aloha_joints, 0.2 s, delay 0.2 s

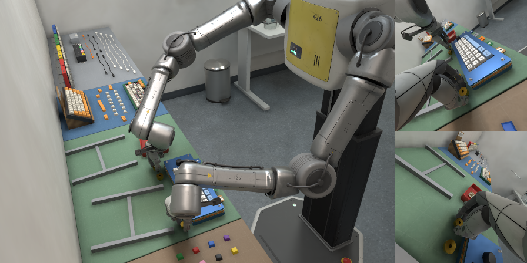R joints 69 24 -90 57 -118 92 -36, 635 -164 23, 0 0 -100, 0 -100 0, 19, tips 16 33 135, 26 68 136, 7 68 136, -11 44 71. L joints 32 14 -14 76 57 -88 -67, 639 139 22, 0 0 -100, 0 100 0, 20, tips 15 -31 134, 26 -68 135, 7 -65 136, -11 -44 72. Torso joints 850. Base. Camera 826 830 854, -29 -77 -57, -92 39 -7
[0.565, 0.242, -0.247, 1.326, 0.988, -1.544, -1.161, 0.19, 0.015, -0.031, 0.134, 0.026, -0.068, 0.135, 0.007, -0.065, 0.136, -0.011, -0.044, 0.072, 1.206, 0.414, -1.576, 0.997, -2.064, 1.612, -0.635, 0.18, 0.016, 0.033, 0.135, 0.026, 0.068, 0.136, 0.007, 0.068, 0.136, -0.011, 0.044, 0.071, 0.850, 0.000, 0.000, 0.000]

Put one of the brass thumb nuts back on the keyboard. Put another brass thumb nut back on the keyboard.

[0.565, 0.243, -0.247, 1.330, 0.988, -1.546, -1.158, 0.05, 0.016, -0.035, 0.133, 0.025, -0.065, 0.135, 0.007, -0.064, 0.134, -0.011, -0.044, 0.072, 1.207, 0.414, -1.576, 0.998, -2.063, 1.613, -0.634, 0.02, 0.017, 0.048, 0.130, 0.025, 0.061, 0.133, 0.007, 0.061, 0.132, -0.011, 0.044, 0.066, 0.850, 0.000, 0.000, 0.000]
